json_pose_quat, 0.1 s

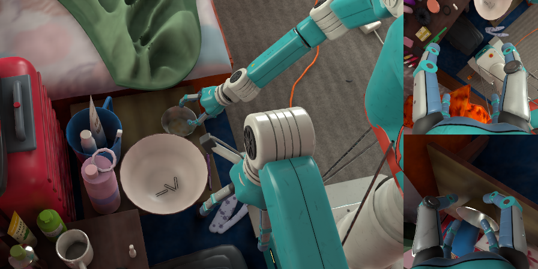R 375 -480 291, 57 -22 -79, 36 93 0, 61, tips 0 -38 123, 37 0 123, 0 37 123, -38 0 123. L 419 -12 789, 0 0 -100, 0 -100 0, 126, tips 0 73 123, 73 0 123, 0 -73 123, -73 0 123. Camera 604 212 1489, -17 -45 -88, -97 23 7
{"right": {"position": [0.375, -0.480, 0.291], "rotation": [0.318, 0.173, 0.930, -0.061], "gripper": 0.061, "thumb": [0.000, -0.038, 0.123], "index": [0.037, 0.000, 0.123], "middle": [0.000, 0.037, 0.123], "ring": [-0.038, 0.000, 0.123]}, "left": {"position": [0.419, -0.012, 0.789], "rotation": [0.000, -1.000, 0.000, 0.001], "gripper": 0.126, "thumb": [0.000, 0.073, 0.123], "index": [0.073, 0.000, 0.123], "middle": [0.000, -0.073, 0.123], "ring": [-0.073, 0.000, 0.123]}}

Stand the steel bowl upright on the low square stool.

{"right": {"position": [0.363, -0.480, 0.319], "gripper": 0.063, "index": [0.038, 0.000, 0.123], "middle": [0.000, 0.038, 0.123]}}
